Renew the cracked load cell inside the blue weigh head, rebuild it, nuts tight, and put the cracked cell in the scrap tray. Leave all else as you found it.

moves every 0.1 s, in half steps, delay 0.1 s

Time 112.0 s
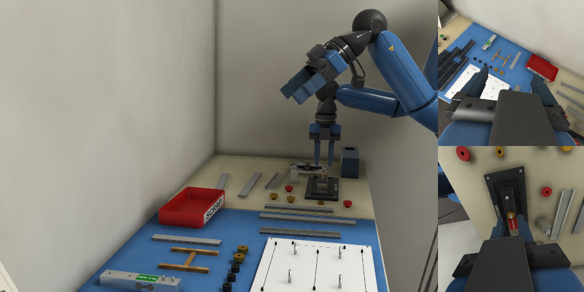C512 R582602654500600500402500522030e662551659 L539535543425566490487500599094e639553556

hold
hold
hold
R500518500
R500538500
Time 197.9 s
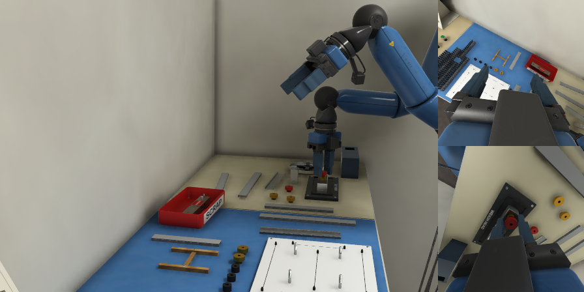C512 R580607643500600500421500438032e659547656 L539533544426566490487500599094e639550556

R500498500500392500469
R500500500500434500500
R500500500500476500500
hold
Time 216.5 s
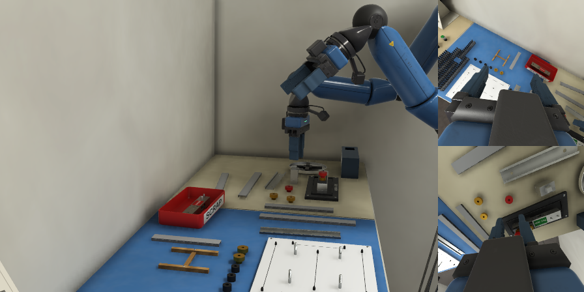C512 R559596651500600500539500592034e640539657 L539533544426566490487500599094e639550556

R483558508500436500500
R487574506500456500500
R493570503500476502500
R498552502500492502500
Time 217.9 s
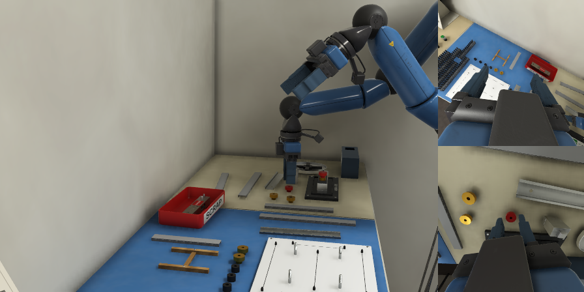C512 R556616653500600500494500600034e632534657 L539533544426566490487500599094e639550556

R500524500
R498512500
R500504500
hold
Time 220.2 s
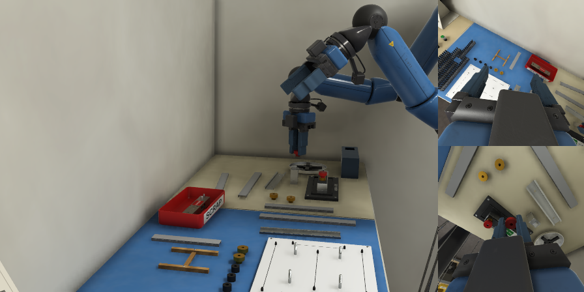C512 R562593653500600500429500570025e642540657 L539533543426566490487500599094e639550556

R530498500500408500500
R528500500500410500500
R528500502500410500500
R528500502500408500500
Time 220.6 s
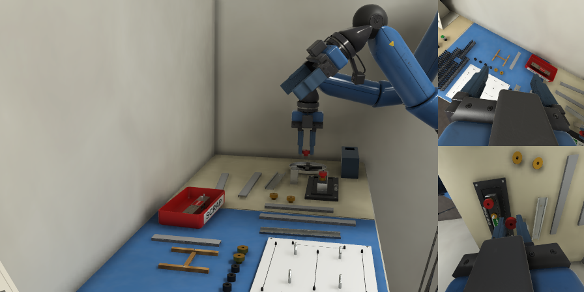C512 R569593653500600500400500508025e648543658 L539533544426566490487500599094e639550556

R530500502500408500500
R530500500500410500500
R530500500500410500500
R528500500500410500500
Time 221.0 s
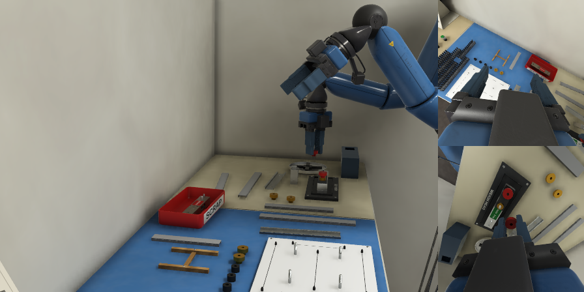C512 R574593653500600500413500450025e654546658 L539533544426566490487500599094e639550556

R526502502500414500500
R524516501500428498500
R518530501500444500500
R510540501500466500500
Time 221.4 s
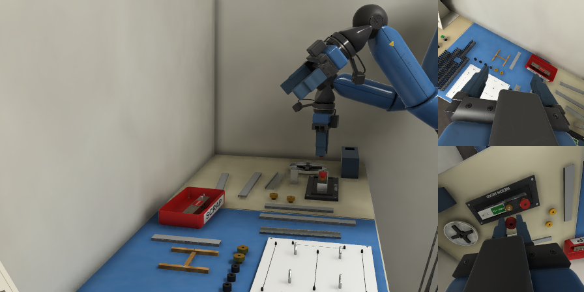C512 R581594654500600500467500406025e660547658 L539533543426566490487500599094e639550556

R504542501500484500500
R502526500
hold
R500500500
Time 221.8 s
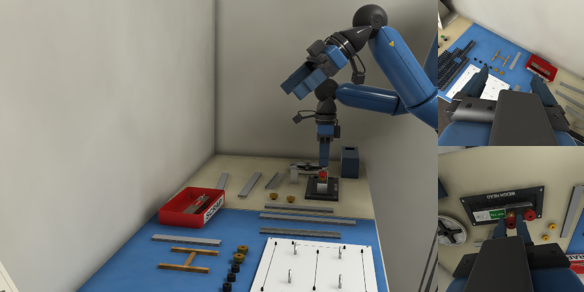C512 R582602654500600500483500401025e662548658 L539533544426566490487500599094e639550556

hold
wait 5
R500504500
R500510500502500502500
R500514500
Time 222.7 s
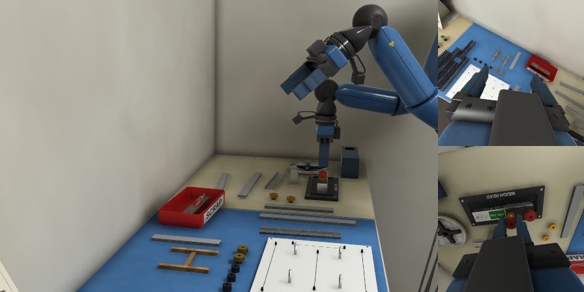C512 R582603654500600500483500401025e662548658 L539533544426566490487500599094e639550556

R500514500
R500514500
R500516500
R500518500
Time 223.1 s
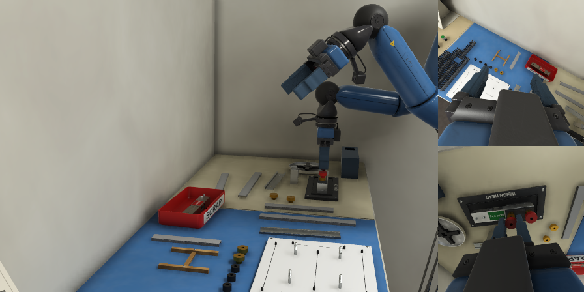C512 R582605654499600501483501401025e662548658 L539532543425566490487500599094e639550556

hold
hold
hold
R500502500500544500500
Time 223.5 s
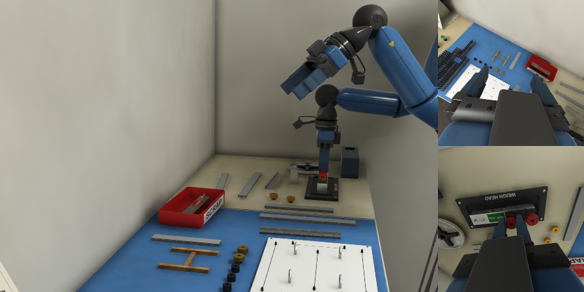C512 R582606654499600501483501401025e663548658 L539533544426566490487500599094e639550556

R500502502500590500500
R500502502500606500500
R500502502500608500500
R500502502500608502500
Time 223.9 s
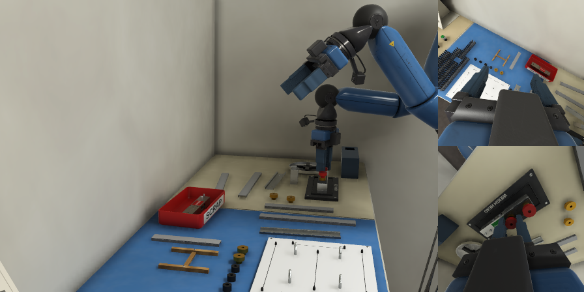C512 R582606654500600501428500430025e662548658 L539533543425566490487500599094e639550556

R500502502500608502500
R500502502500610502500
R500502502500610502500
R502500502500608502500
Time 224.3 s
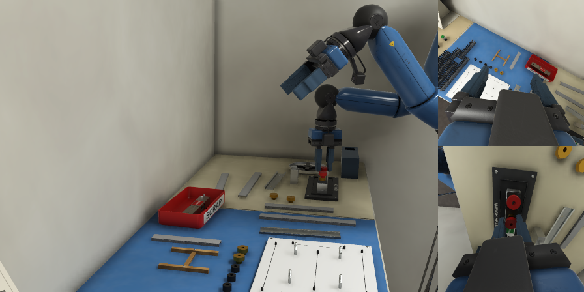C512 R582606654500600501400500504025e662548658 L539533543426566490487500599094e639550556

R502500502500608502500
R502500502500610502500
R502500502500610502500
R502500500500608502500
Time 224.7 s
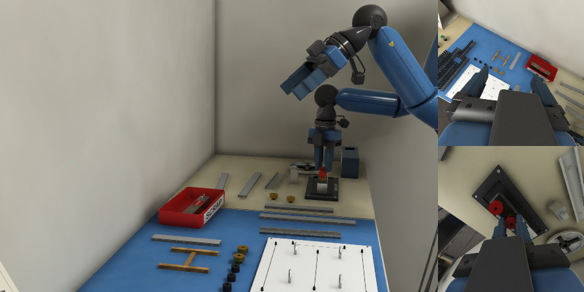C512 R582606654500600500435500576025e662548658 L539533543426566490487500599094e639550556

R502500500500608502500
R502500500500608500500
R504500501500608500500
R502500500500608500500
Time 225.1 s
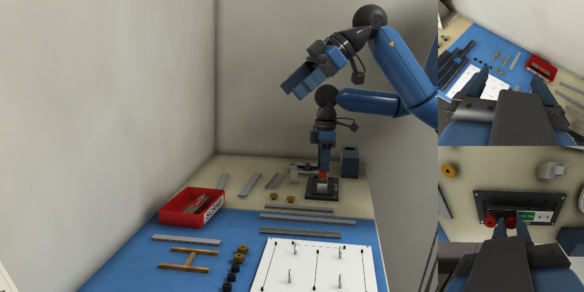C512 R582606654500600500510500600025e662548658 L539533544426566490487500599094e639550556

R502500500500608500500
R502500498500608500500
R502500498500608500500
R502500498500608500500
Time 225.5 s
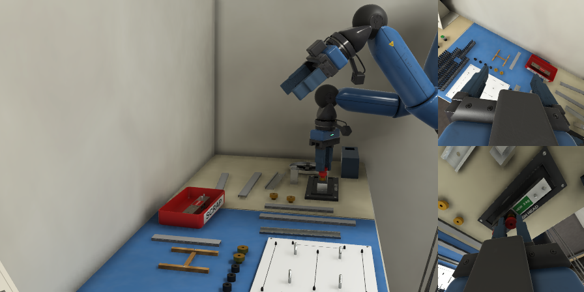C512 R582606654500600501579500561025e662548658 L539533544426566490487500599094e639550556

R502500498500608500500
R502500498500606502500
R500500498500606502500
R500500498500608502500
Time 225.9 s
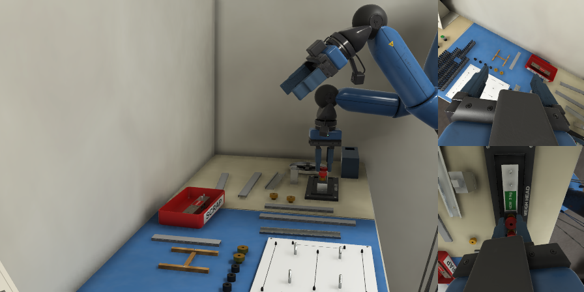C512 R582606654500600501599500484025e662548658 L539533544426566490487500599094e639550556

R500500498500600502510
R500500498500562502507
R500500498500522502500
hold
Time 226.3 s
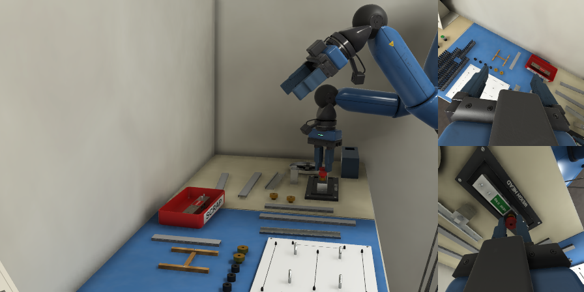C512 R582607654500600500574500433029e662548658 L539533544426566490487500599094e639550556

R500498500500492502500
R500498500500454500500
R500500500500416500500
R498500500500398500500
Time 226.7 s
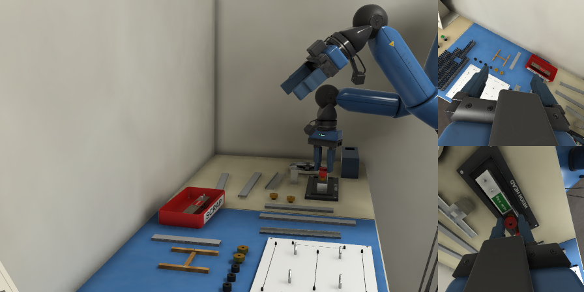C512 R582607653500600500587500451032e663548658 L539533543426566490487500599094e639550556

R500500500500394500500
R500498500500394500500
R500498500502394500500
R500500500502394500500
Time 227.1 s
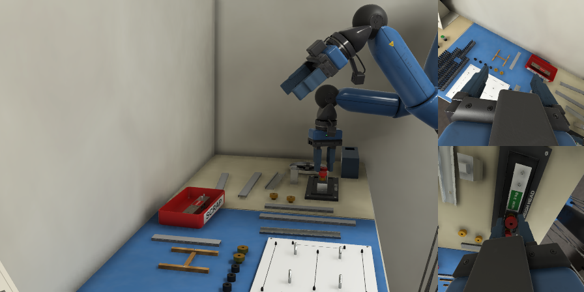C512 R582607653500600500598500519032e663548658 L539533544426566490487500599094e639550556

R502500500500394498500
R500500500500394498500
R500500500500394500500
R500500500500394500500
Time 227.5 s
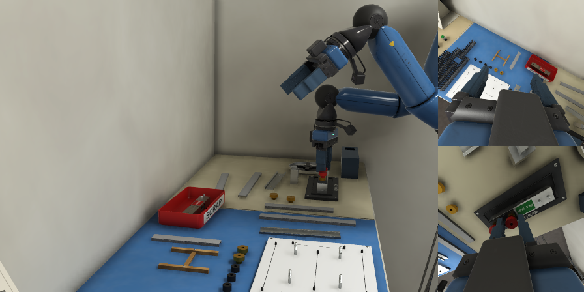C512 R582607653500600501555500584032e662548658 L539533544426566490487500599094e639550556

R500498500500394500500
R500498500500394500500
R502500500502394500500
R500500500502392498500
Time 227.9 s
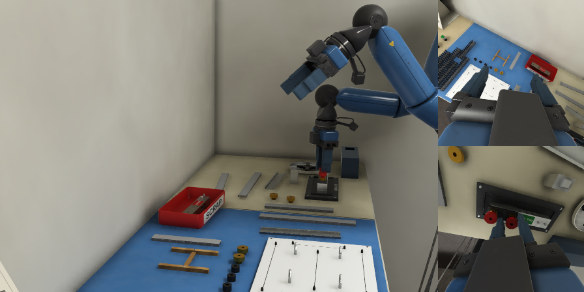C512 R582606653499600500468500595032e662548658 L539533544426566490487500599094e639550556

R500500500500392498500
R500500500500394500500
R500500500500396500500
R500498500500394500500
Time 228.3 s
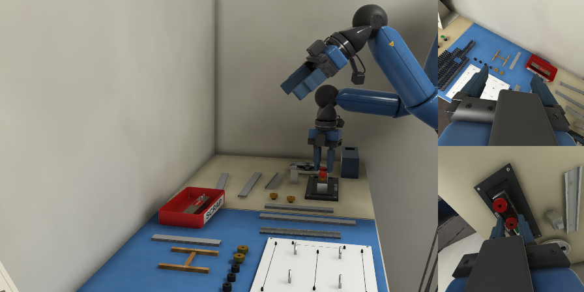C512 R582607653500600500409499542032e662548658 L539533544426566490487500599094e639550556

R500498500500394500500
R502500500500394500500
R502500500500394500500
R500500500502394500500
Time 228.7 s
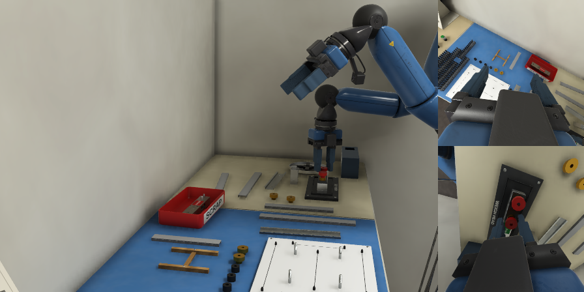C512 R582607653500600500407500464032e662548658 L539533544426566490487500599094e639550556

R500500500502394500500
R500500500500394500500
R500500500500400500500
R500500500500438500500
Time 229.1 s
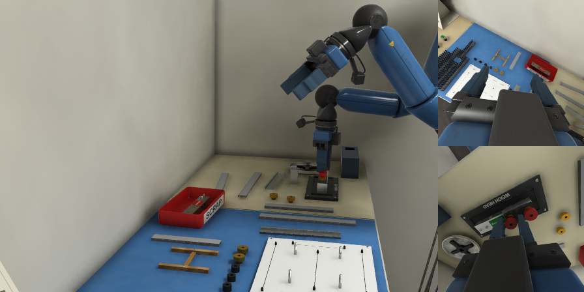C512 R582607653499600500461500408032e663548658 L539533544426566490487500599094e639550556

hold
R500498500500498500500
R500498500500500500469
hold
hold
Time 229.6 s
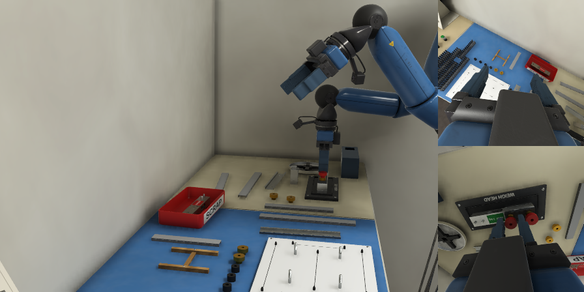C512 R582607653499600500478500402032e662548658 L539533544426566490487500599094e639550556

hold
hold
hold
hold
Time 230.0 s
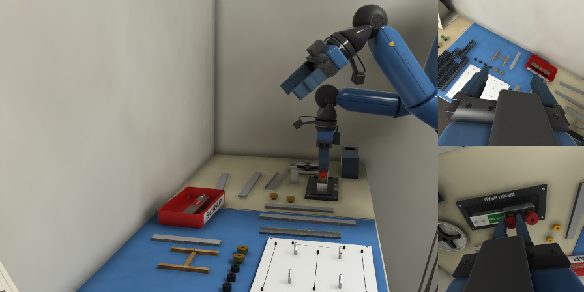C512 R582607654499600501478500402024e662548658 L539533544426566490487500599094e639550556

hold
R500500500500548500500
R500500500500598500500
R500500500500614500500
R500500498500616500500
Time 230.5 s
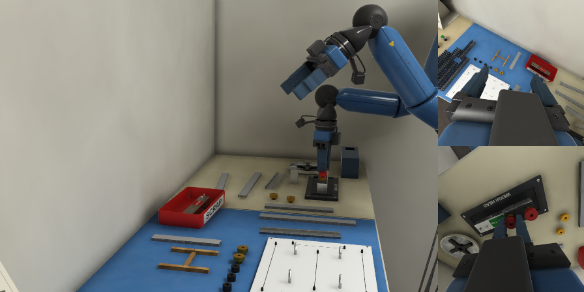C512 R582607654500600501454500411023e662548658 L539533544426566490487500599094e639550556

R500500498500616502500
R500500498500616502500
R500500498498616502500
R500500498498616502500
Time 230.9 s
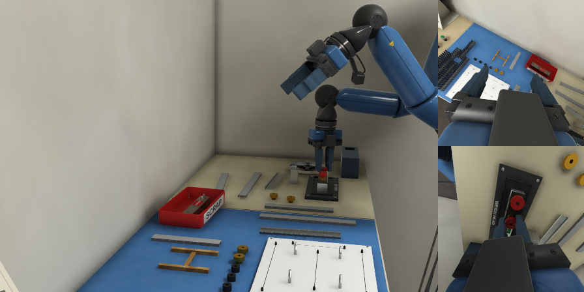C512 R582607654500600501401500489023e662548658 L539533544426566490487500599094e639550556

R500500498500616502500
R500500498500618502500
R500500498500616502500
R500500498500616502500
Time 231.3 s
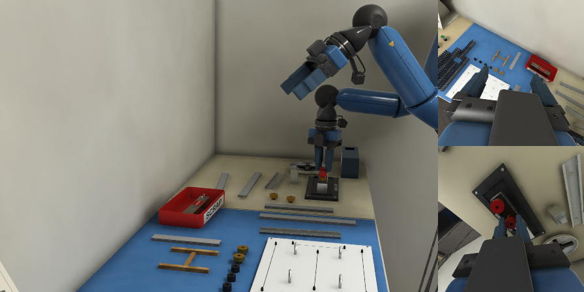C512 R582607654500600501428499570023e662548658 L539533544426566490487500599094e639550556

R500500498500616502500
R500500498500616502500
R500500498500616502500
R500500498500618502500
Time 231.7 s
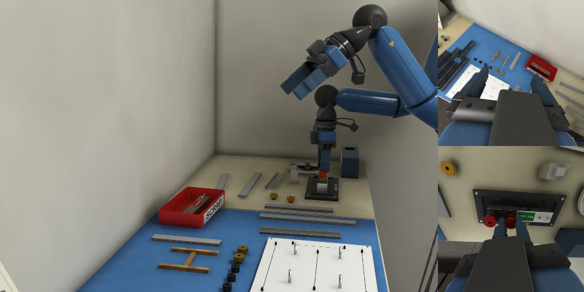C512 R582607654500600501508499600023e662548658 L539533544426566490487500599094e639550556

R500500498500616502500
R500500498500616502500
R500500498500616502500
R500500498500616502500
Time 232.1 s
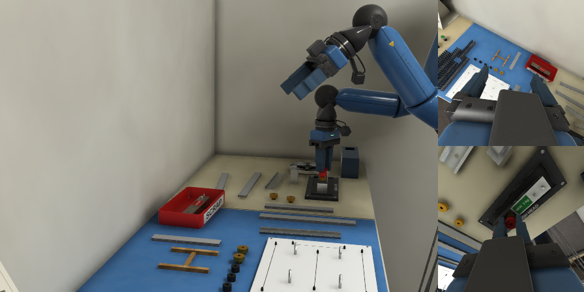C512 R582607654500600501582500557023e662548658 L539533544426566490487500599094e639550556

R500500498500616502500
R500500498500616502500
R500500498500618502500
R500500498500610502510
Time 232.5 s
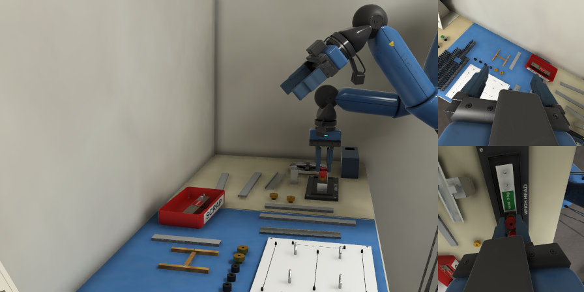C512 R582607654500600501599500484023e662548658 L539533544426566490487500599094e639550556

R500500498500566502508
R500500498500524502500
hold
hold
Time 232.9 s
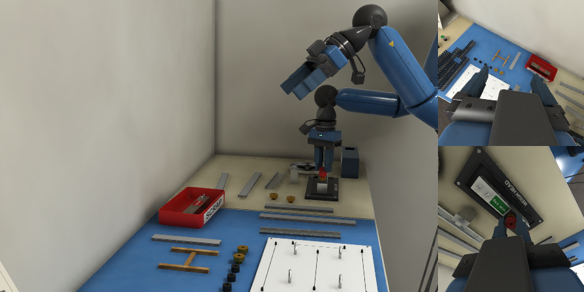C512 R582607654500600500570500428031e662548658 L539533544426566490487500599094e639550556

hold
R500500502500490500500
R500500502500450500500
R500500500500408500500
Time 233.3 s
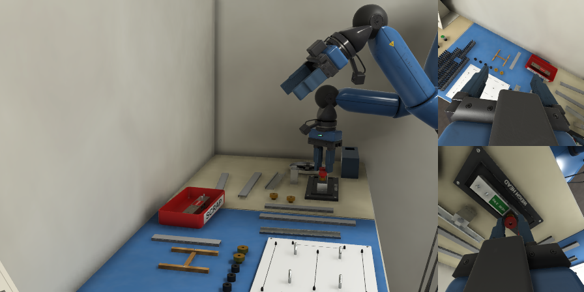C512 R582607653500600500572501430031e662548658 L539533543426566490487500599094e639550556

R502500500500390500500
R502500500500386500500
R500498500500386500500
R500498500502384500500
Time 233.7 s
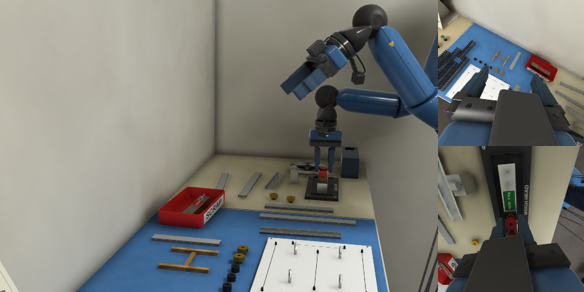C512 R582607654499600500600501500031e663548658 L539533544426566490487500599094e639550556

R500500500502384500500
R500500500500384498500
R500500500500386498500
R500500500500386500500
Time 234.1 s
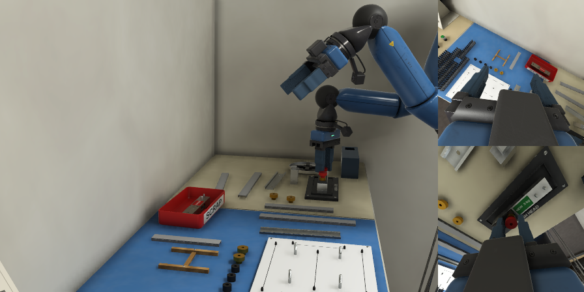C512 R582607654499600500564500577031e663548658 L539533544426566490487500599094e639550556

R500500500500384500500
R500498500500384500500
R502498500502386500500
R502500500502386500500
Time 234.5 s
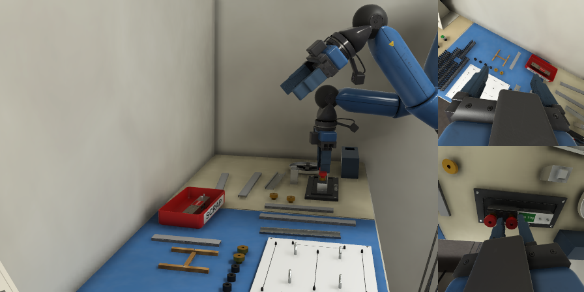C512 R582607653499600500483500599031e662548658 L539533544426566490487500599094e639550556

R500500500500384498500
R500500500500384498500
R500500500500386500500
R500500500500386500500
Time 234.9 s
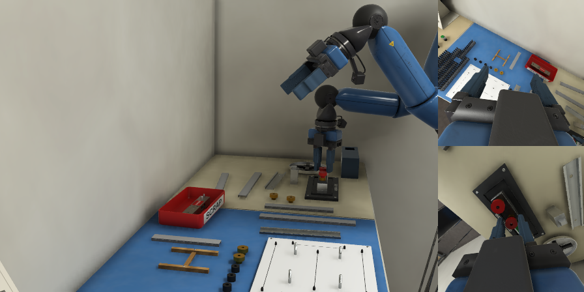C512 R582607654500600500413500550031e662548658 L539533544426566490487500599094e639550556

R500498500502384500500
R500498500502384500500
R500500500500386500500
R500500500500386500500
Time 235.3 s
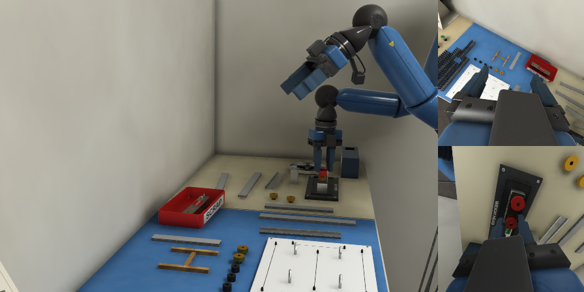C512 R582607654500600501406500466031e662548658 L539533544426566490487500599094e639550556

R500500500500384500500
R502500500500392498469
R502500500500434500500
R500500500500476500500
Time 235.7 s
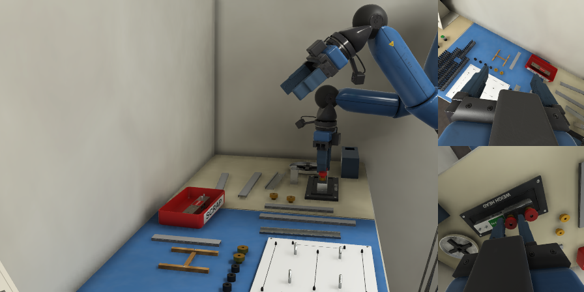C512 R582607654500600500455500411031e662548658 L539533544426566490487500599094e639550556

hold
hold
hold
hold
R500500498500550500500
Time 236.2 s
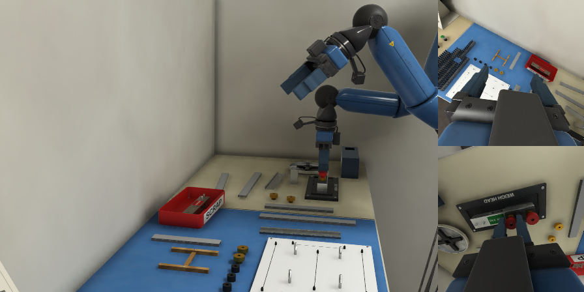C512 R582607654500600500474500404024e662548658 L539533544426566490487500599094e639550556

R500500498500598500500
R500500500500614500500
R500500500500616500500
R500500500500618502500
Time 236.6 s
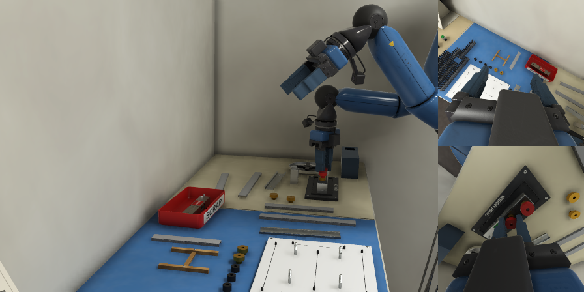C512 R582607654500600500418500442024e662548658 L539533544426566490487500599094e639550556

R500500500500616502500
R500500500500616502500
R500500500500616502500
R500500500500618502500
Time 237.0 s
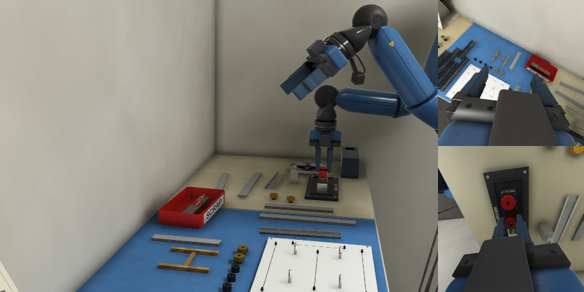C512 R582607654500600500401500516024e662548658 L539533543426566490487500599094e639550556

R500500500500616502500
R500500498500616502500
R500500498500616502500
R500500498500616500500
